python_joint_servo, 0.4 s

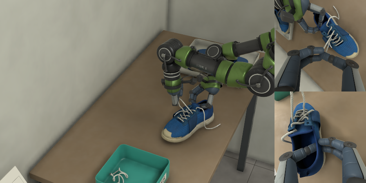R joints -11 9 57 56 -81 12, 486 15 54, 36 55 -75, 82 -57 -1, 1, tips 0 -11 128, 12 4 129, -12 9 132. L joints -7 13 80 -6 -103 -70, 527 102 160, 2 -52 -85, -27 82 -51, 0, tips 0 7 127, 12 0 129, -12 -2 131. Torso joints 822. Base. Camera 23 1438 1213, 37 -72 -59, -89 -45 -1
right.servo_j([-0.188, 0.149, 0.987, 0.974, -1.420, 0.217])
right.gripper.move(0.001)
right.move_thumb(0.000, -0.011, 0.128)
right.move_index(0.012, 0.004, 0.129)
right.move_middle(-0.012, 0.009, 0.132)
left.servo_j([-0.131, 0.225, 1.398, -0.109, -1.799, -1.224])
left.gripper.move(0.000)
left.move_thumb(0.000, 0.007, 0.127)
left.move_index(0.012, 0.000, 0.129)
left.move_middle(-0.012, -0.002, 0.131)
torso.move(0.822)
base.move(0.000, 0.000, 0.000)

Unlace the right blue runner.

right.servo_j([-0.187, 0.143, 0.975, 0.973, -1.403, 0.178])
right.gripper.move(0.000)
right.move_thumb(0.000, 0.004, 0.118)
right.move_index(0.012, -0.005, 0.122)
right.move_middle(-0.012, -0.006, 0.122)
left.servo_j([-0.138, 0.221, 1.403, -0.108, -1.801, -1.217])
left.gripper.move(0.030)
left.move_thumb(0.000, 0.026, 0.129)
left.move_index(0.012, -0.020, 0.130)
left.move_middle(-0.012, -0.024, 0.130)
